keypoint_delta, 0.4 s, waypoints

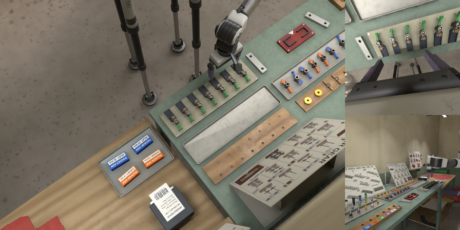R 123 1258 697, 0 100 0, -80 0 -59, 110. Base. Camera 2236, -5 93 37, 100 5 0

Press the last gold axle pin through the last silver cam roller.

R500501500500501501500501501 B500500500
